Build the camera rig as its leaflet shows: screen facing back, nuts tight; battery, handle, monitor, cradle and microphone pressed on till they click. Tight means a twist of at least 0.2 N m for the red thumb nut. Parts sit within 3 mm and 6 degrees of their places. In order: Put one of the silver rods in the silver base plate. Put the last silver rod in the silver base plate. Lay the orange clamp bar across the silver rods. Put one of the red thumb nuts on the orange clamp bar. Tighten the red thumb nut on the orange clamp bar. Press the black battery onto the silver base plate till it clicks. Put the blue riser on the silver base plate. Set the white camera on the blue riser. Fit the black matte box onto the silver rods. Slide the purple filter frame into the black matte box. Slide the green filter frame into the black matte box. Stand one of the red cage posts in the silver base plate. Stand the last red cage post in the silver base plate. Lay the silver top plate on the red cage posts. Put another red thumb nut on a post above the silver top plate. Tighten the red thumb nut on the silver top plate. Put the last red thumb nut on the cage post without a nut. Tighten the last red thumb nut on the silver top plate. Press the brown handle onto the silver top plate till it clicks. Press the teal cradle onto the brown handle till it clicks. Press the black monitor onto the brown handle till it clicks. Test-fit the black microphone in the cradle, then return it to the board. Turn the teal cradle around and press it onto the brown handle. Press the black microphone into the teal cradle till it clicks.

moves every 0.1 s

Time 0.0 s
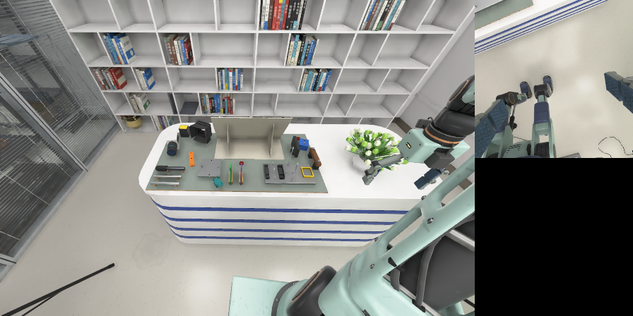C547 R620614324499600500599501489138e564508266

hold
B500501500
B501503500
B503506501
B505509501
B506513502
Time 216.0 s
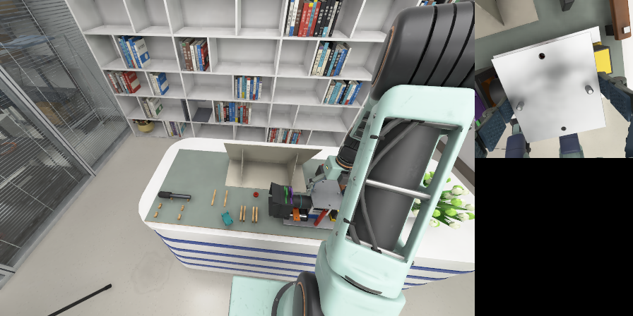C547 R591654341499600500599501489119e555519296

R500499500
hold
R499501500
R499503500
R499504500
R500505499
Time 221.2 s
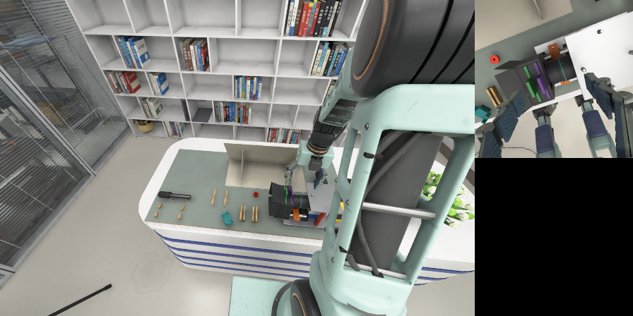C546 R562641345500600500598500480091e542511285

R445499508499502501491
R447501508500502500500
R447503508500503500490
R445505508500503501500
R447510507500503501484
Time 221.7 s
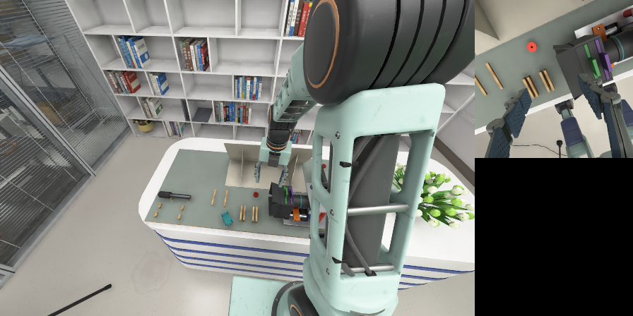C547 R533642350500600499597500475074e531512285

R452518506500504501500
R461529507501504501478
R479541506501504500500
R496548509500504501489
R508549516
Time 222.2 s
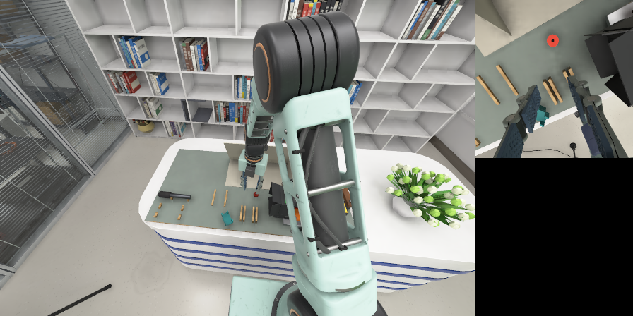C546 R520662354500600499595500467046e522522299

R515547523501501501500
R517541527
R516532525501500500500
R513523519
R508513511
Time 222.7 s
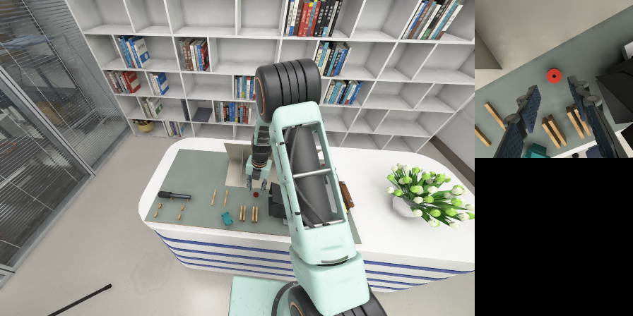C547 R527680366500600499594500467046e524538316

R504505505
hold
hold
hold
R500506500
R500512500
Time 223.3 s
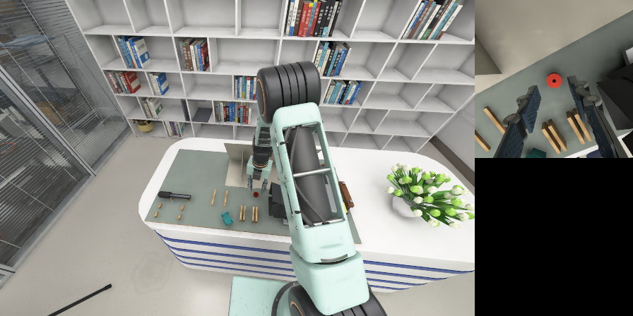C546 R528682367500600500594500467046e525539318

R501517500
R501518500
R500516500
R499513500
R500507500
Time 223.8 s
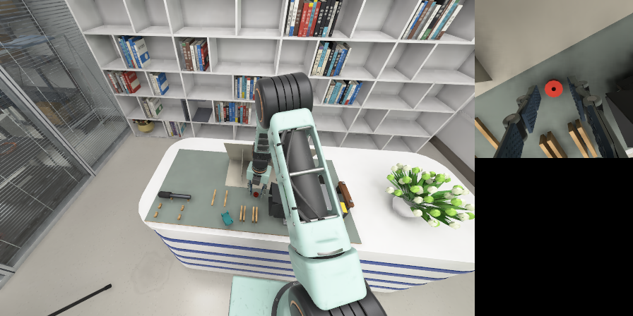C547 R528691367500600499594500467046e525545322

hold
hold
R500500500500500500468
hold
hold
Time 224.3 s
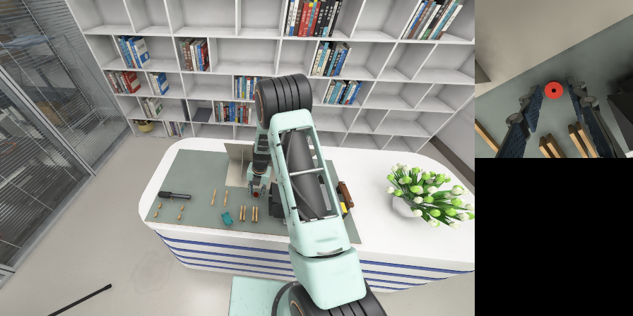C547 R528691367500600500594500467034e525546322

hold
hold
hold
hold
hold
R500491500
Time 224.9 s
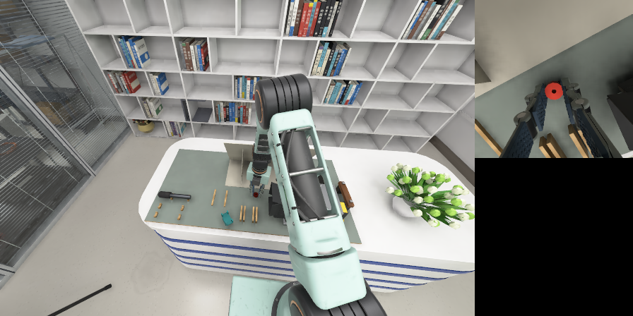C547 R528691367500600500594500467024e525546322

R500480500500499500500
R500466500e497478483
R500457500500498500500e497472478
R499450500500497500500
R500447500499497500500
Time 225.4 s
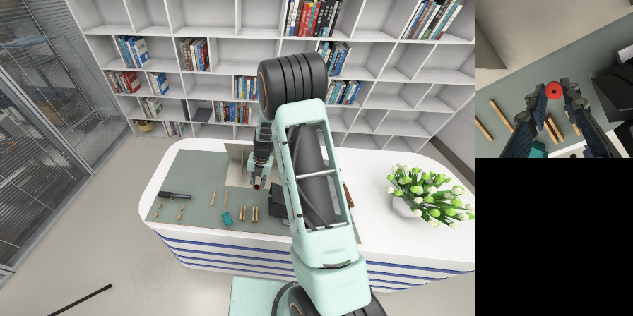C546 R528672367500600501595501470024e525533312

R501448500499498500500
R502448499499498500500
R508451495499497500500
R516456490499496499500
R529470482499497500500
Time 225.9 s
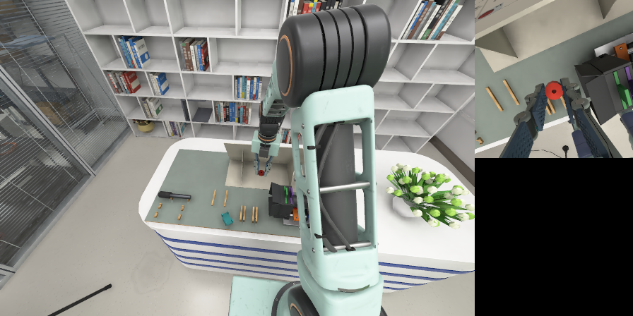C547 R531645364499600500597501476024e529519297

R540485476499497500500
R545495473500497500500
R545499472500497499500
R545500472499498499500
R545500472499498500500
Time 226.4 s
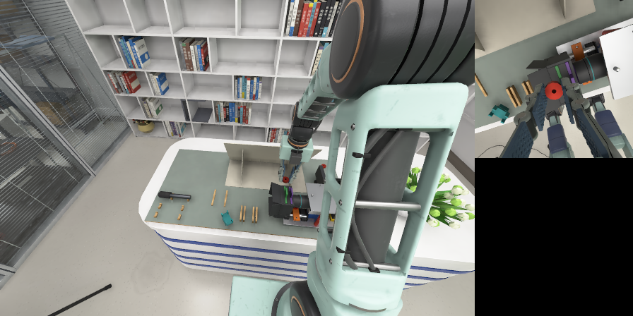C546 R555641350499600500598501481024e539512287

R545500472499497500500
R545500472500497499500
R544500473500498499500
R544501473499498499500
R542507474499497500500
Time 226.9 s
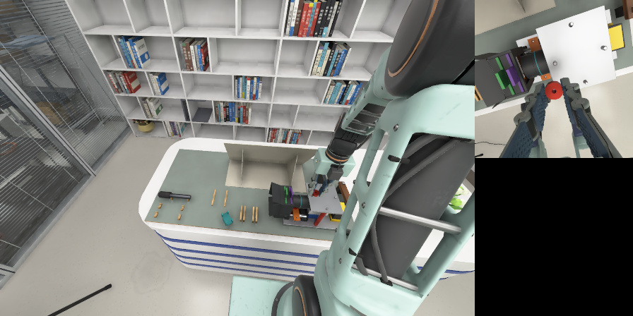C546 R579641335499600500599501485024e548510280

R536513478499497500500
R523517486500498499500
R509517494500499499500
R502510498
R501503500
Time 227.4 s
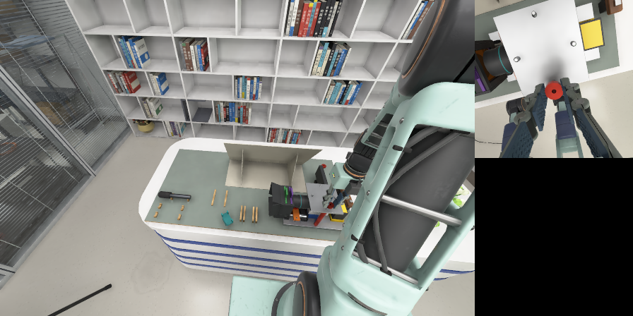C547 R590648328499600500599501489024e553512284

hold
hold
hold
R499502500
R499505500
R499506500
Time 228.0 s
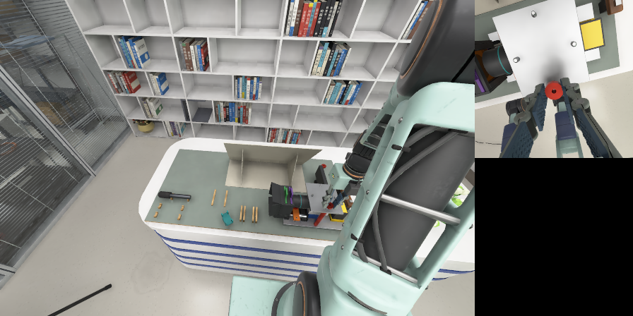C546 R589649328499600500599501489024e554512285

R500506500
R500506500
R500506500
R500505500
R500504500
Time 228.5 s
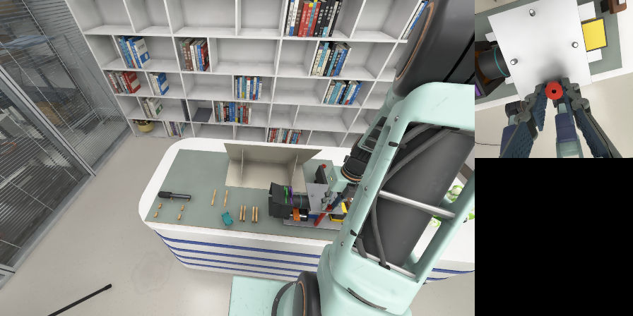C547 R589652328500600500599500489024e554513287

hold
R499500499
R500500500
hold
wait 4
R499500499500521500500
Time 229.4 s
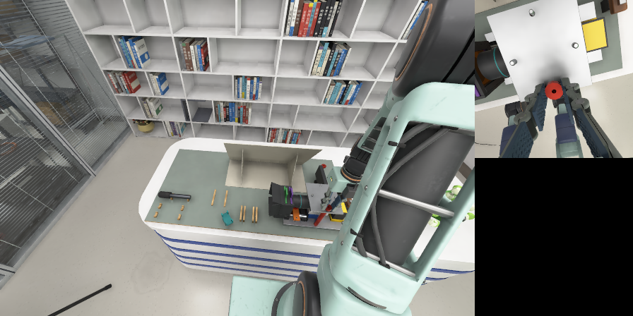C547 R590653328499600500599501485024e555514287

R500500499500542500500
R500500499500549500500
R499500499500550500500
R499500499500549500500
R499500499500550500500
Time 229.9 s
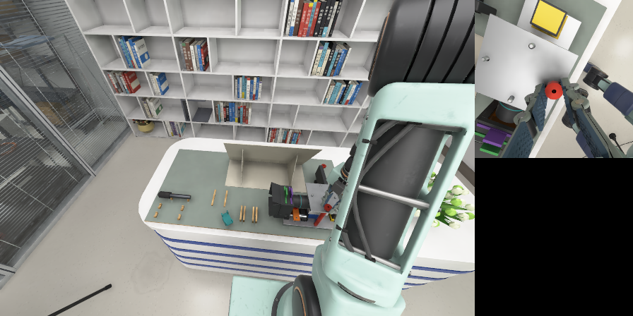C547 R590653328500600500547500412024e549515290

R499500499500549500500
R499500499500550500500
R499500499500549500500
R499500499500549500500
R499500500500549500500
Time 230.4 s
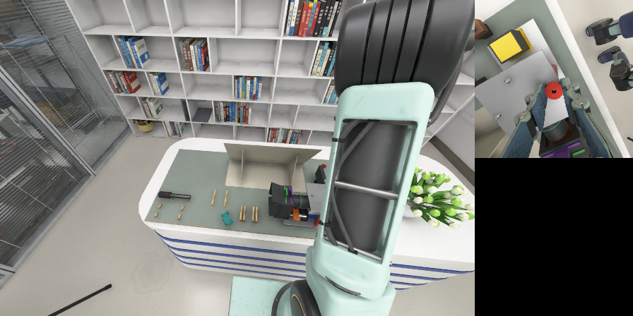C547 R590653328500600500456500410024e543517294

R499500500500550500500
R499500500500549500500e482508511
R499500500500549500500
R499500500500549500500
R499500500500549500500
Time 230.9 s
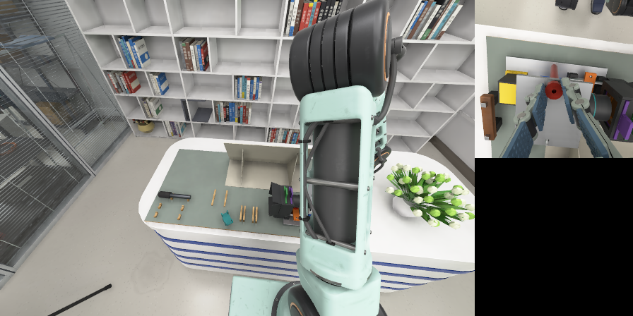C547 R590653328500600500402500482024e534521300

R499500500500549500500
R500500500500546500500
R500499500500528500500
R500499500500509500500
hold
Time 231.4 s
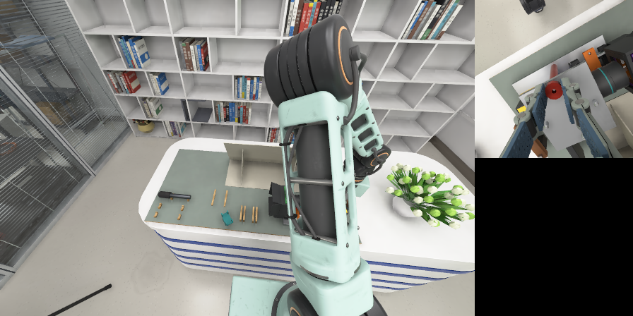C547 R589653328500600500406500535024e528525305

hold
R500499500500500500515
R500499500500500500511
R500500500
hold
R500500500500488500500
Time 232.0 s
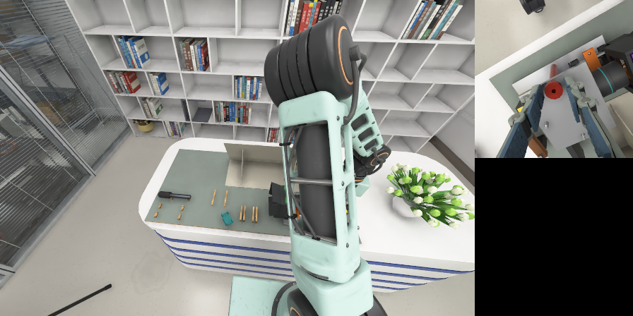C547 R590653328500600500406500535035e528525305

R500500500500468500500
R500500500500454500500
R500500500500448500500
R500500500500448500500
R500500500500448500500
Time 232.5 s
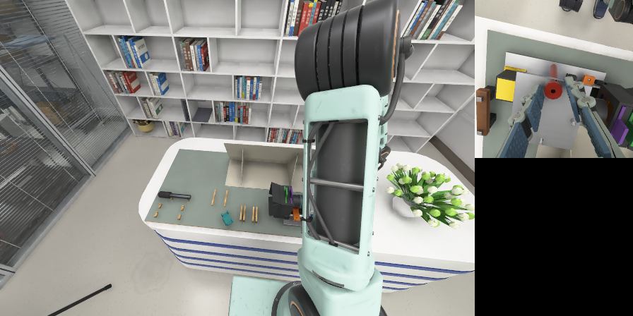C547 R589653328500600500410500456035e536520299

R500500500500449500500
R500499500500449500500e513494492
R500499500500449500500
R500500500500448500500
R500501499500449500500
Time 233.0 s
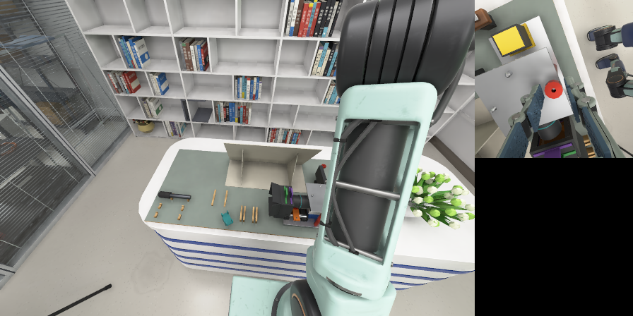C547 R589653328500600500486500401035e544516294

R500500500500448501500
R500500500499449500500
R501500500500449500500
R500500500500449500500
R500500500500449500500
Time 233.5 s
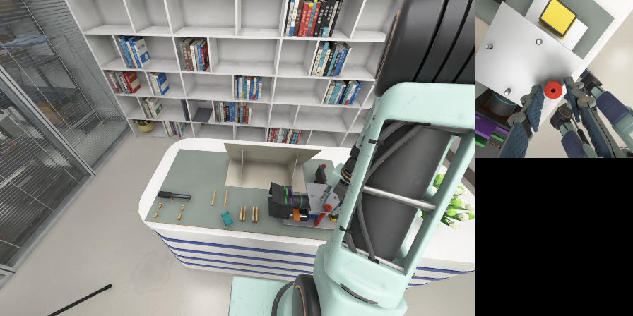C546 R590653328500600500576500434035e551514289

R500500500500449500500
R500500500500450500500
R500500500500450500500
R500500500499449500500
R500500500499448500500
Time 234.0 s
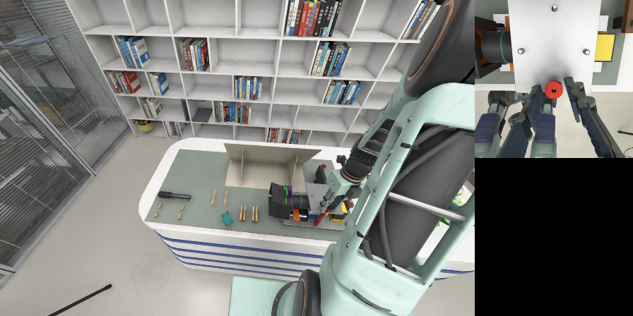C546 R590653328500600500596500526035e558513286

R500500500500449500500
R500499500500449500500e507500494
R500499500500449500500
R500500500500449500500
R500500499500449500500
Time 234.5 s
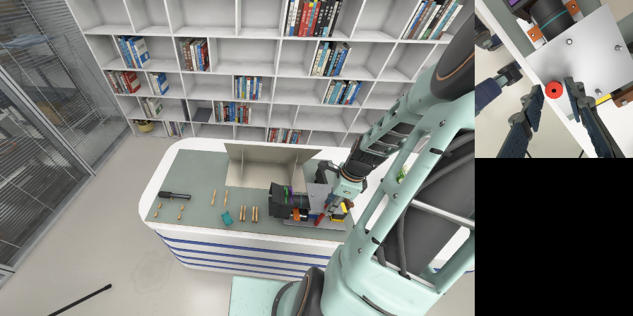C547 R590653328500600500532500595035e562513282

R500500500500449501500
R500500501500448500500
R500500500500450500500
R499500500500449500500
R500501500500449500500
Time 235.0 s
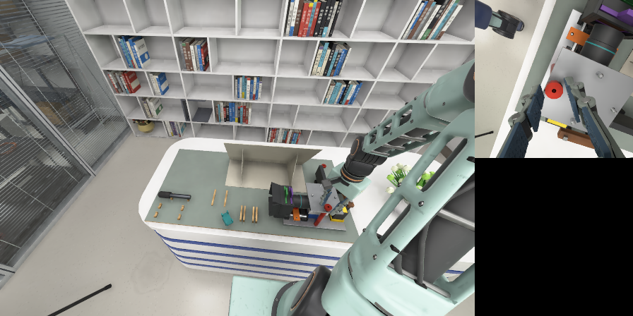C546 R589653328500600500439500579035e568513278

R500501499500449500500e521504489
R500500500500460500500e523504487
R501499500500482500500
R500500501
hold
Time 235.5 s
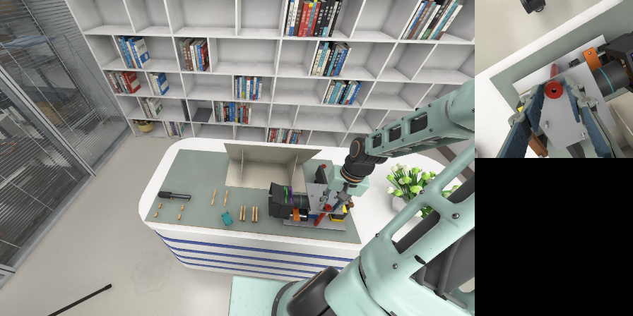C547 R590653328500600500406500535035e576515275

R501500500500500500477
R500500499
hold
R500500500
hold
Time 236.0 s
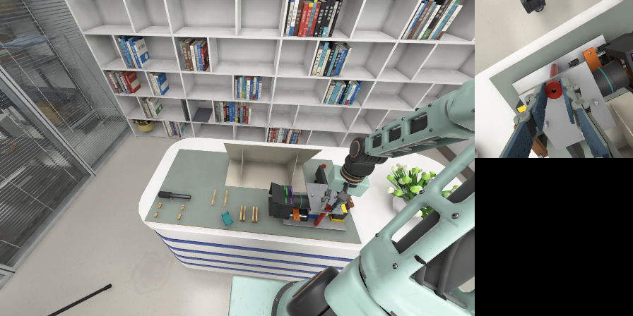C547 R589653327500600500406500534024e576515275

hold
R500500500500512500500e503501498
R500500500500533500500
R500500500500548500500
R500500500500551500500
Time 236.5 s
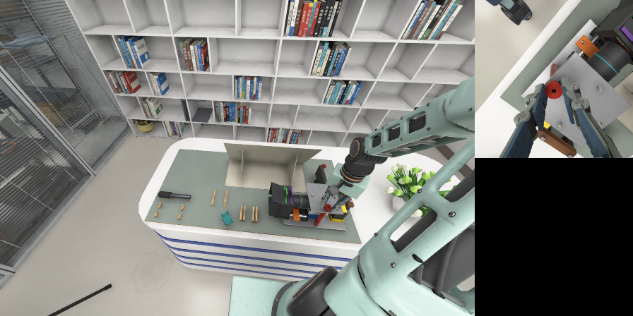C547 R589653328500600499429500571024e574514275

R500500500500551500500
R500500500500551500500
R500500500500551500500
R500500500500550500500
R500500500500551500500
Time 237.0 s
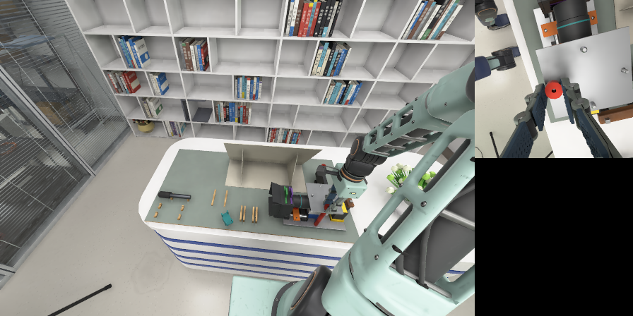C547 R589653328500600499519501598024e568514279

R500500500500551500500
R500500500500552500500
R500500500500552500500
R500500499500553500500
R500500499500551500500
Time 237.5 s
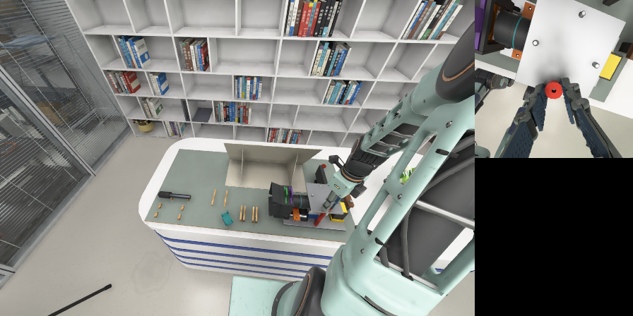C547 R590653328499600500592501539024e563513282

R500500499500552500500
R500500500500552500500
R500500500500551500500
R500500499500551500500
R500500499500552500500
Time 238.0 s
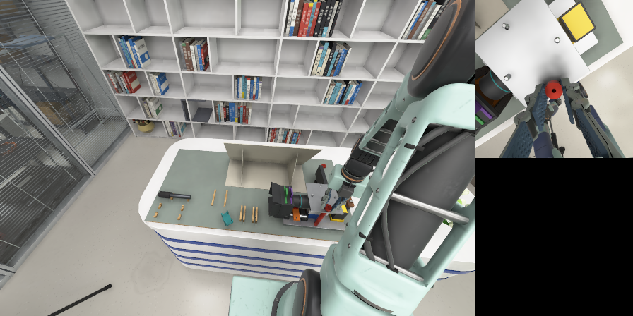C547 R590653328499600500584501446024e557513285

R500500499500553500500
R500500500500552500500
R500500500500552500500
R500500500500552500500
R500500500500551500500
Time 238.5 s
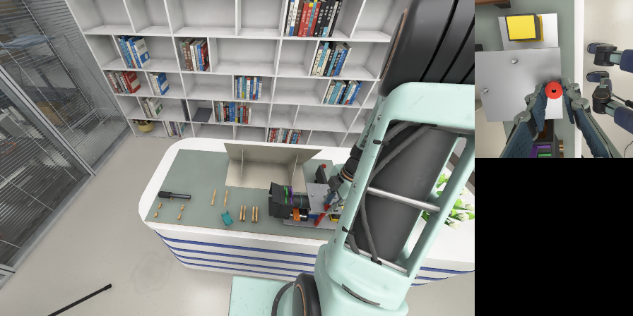C547 R590653328499600500500500400024e551514289

R500500500500550500500
R500500500500551500500
R500500500500552500500
R500500500500551500500
R500500500500552500500
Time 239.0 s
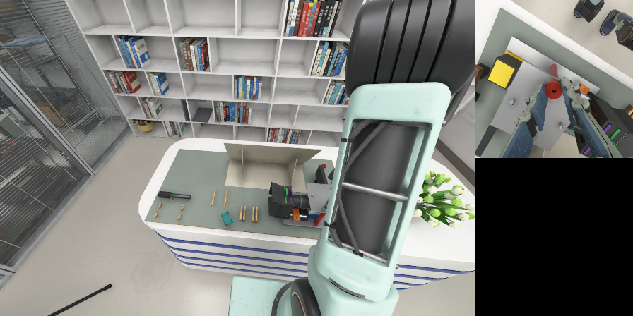C547 R590653328499600500417500444024e544516294

R500500500500551500500
R500500500500552500500
R500500500500551500500
R500500500500540500500
R500500500500519500500
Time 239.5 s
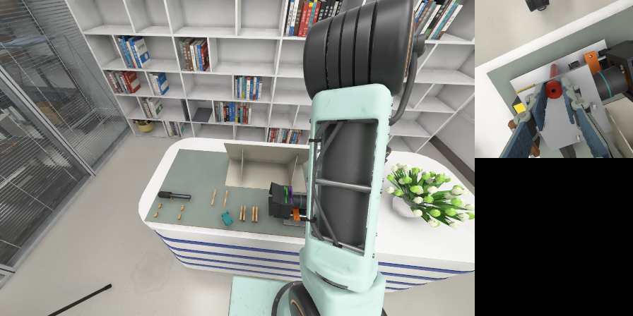C547 R590653328499600500405499531024e536519299

R500500500500505500500
hold
hold
R500500500500499500514
R500500500500499500511
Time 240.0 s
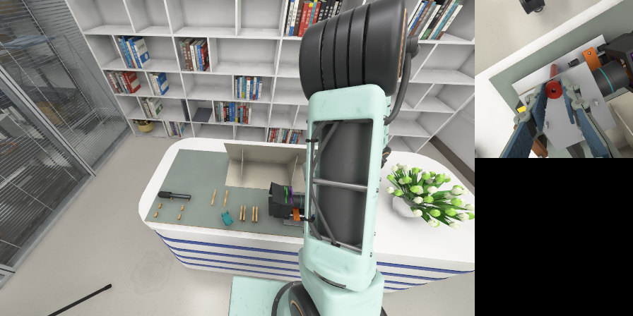C547 R590653328499600500406499535027e536520299

hold
hold
R500500500500489500500
R500500500500468500500
R500500499500453500500
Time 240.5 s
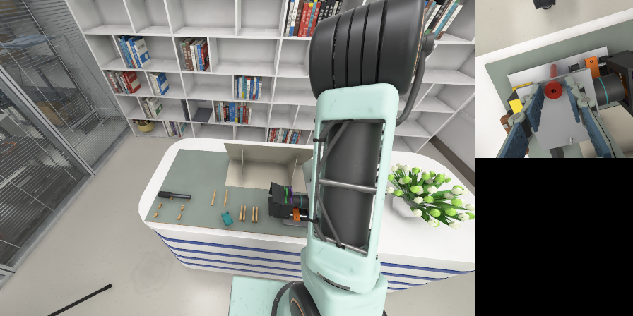C547 R590653328499600500400499504035e538519298

R500500500500448500500
R500500500500448500500
R500499500500449500500
R500500500500448500500
R500500500500449500500
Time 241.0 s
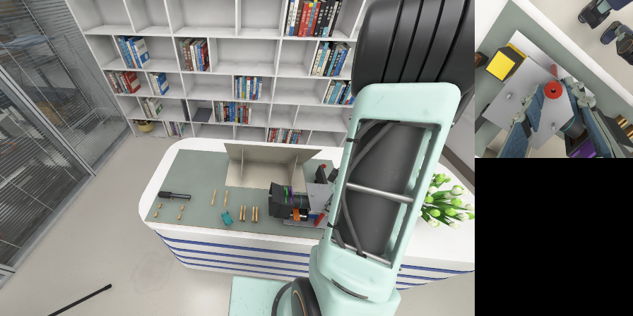C546 R590653328500600500442500419035e546515293

R500500500500449500500
R500500500500448500500
R500500500500449500500
R500500500500449500500
R500500500500448500500
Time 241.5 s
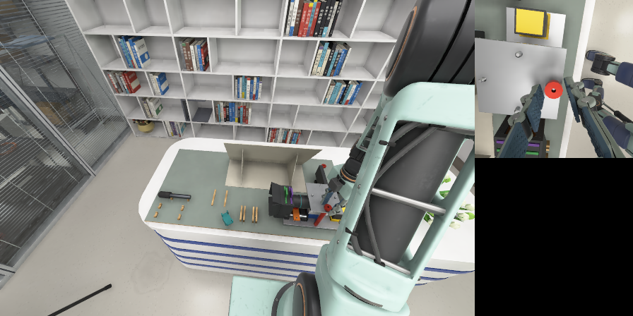C547 R589653328500600500536500407035e553514288

R500500500500449500500
R500500500499449500500
R500500500499448500500
R500500500500448501500
R500500499500449501500
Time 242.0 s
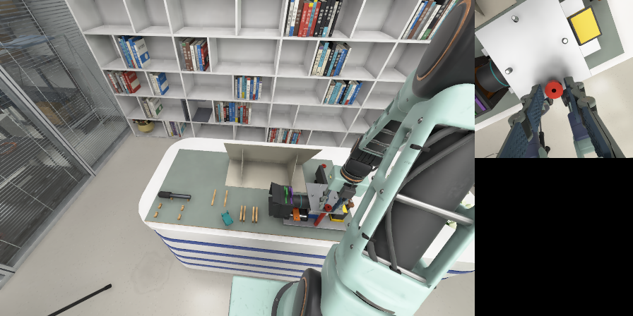C547 R589653328499600500597501478035e559513285

R500500500500449500500
R500500500500449500500
R500500500500449500500
R500500500500449500500
R500500500500449500500
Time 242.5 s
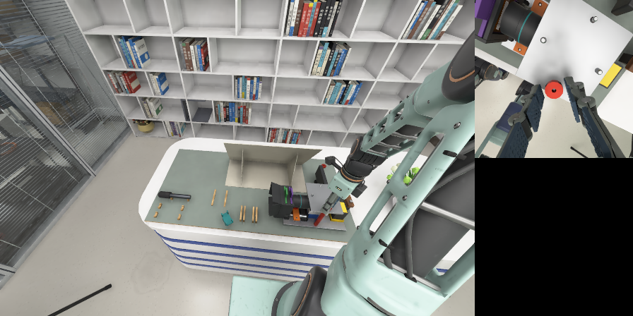C547 R589653328500600500573500568035e564513281

R500500500500449500500
R500500500500448500500
R500500500500448500500
R500500500500448500500
R500500500500449500500
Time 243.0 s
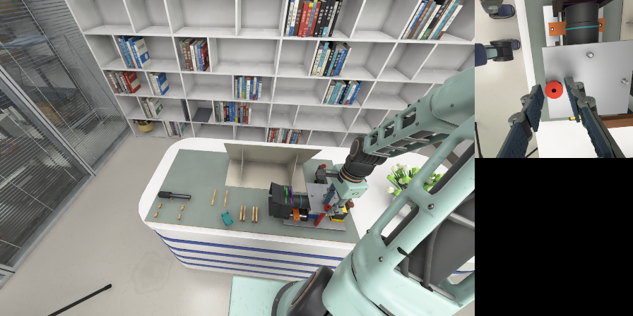C547 R589653328500600500484500599035e570514278

R500500500500461500500
R500500500500481500500
hold
hold
R500500500500501500477
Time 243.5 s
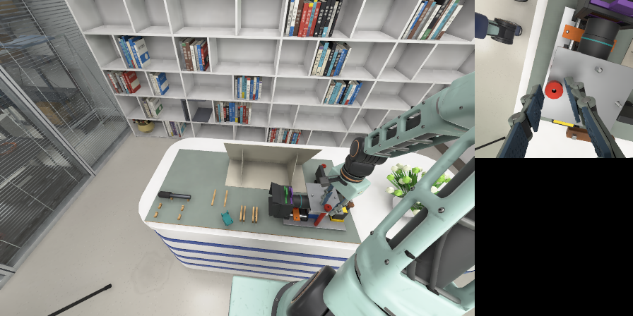C547 R589653327500600500458500591035e573514276

hold
hold
hold
hold
hold
